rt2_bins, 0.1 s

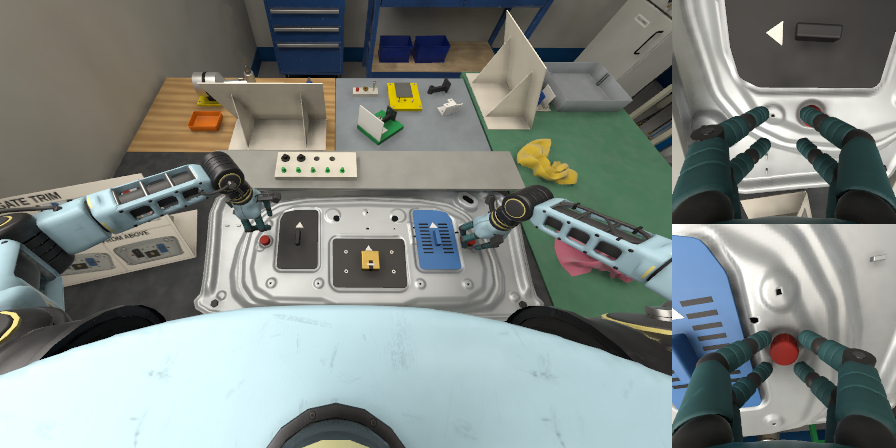R 367 -416 -7, 0 0 -100, -14 -99 0, 25, tips 19 -19 131, 19 22 131, -19 18 131, -19 -20 131. L 413 219 40, 0 -8 -100, -100 -3 0, 29, tips 19 23 131, 19 -22 131, -19 -22 131, -19 21 131. Base. Head 0 64. Camera 113 0 635, 43 0 -90, 0 -100 0

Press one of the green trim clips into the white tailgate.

0 128 128 128 128 128 128 207 128 128 128 128 128 128 128 128 128 128 128 128 142 126 130 121 127 140 190 128 128 128 128 128 128 128 128 128 128 128 128 128 128 128 128 128
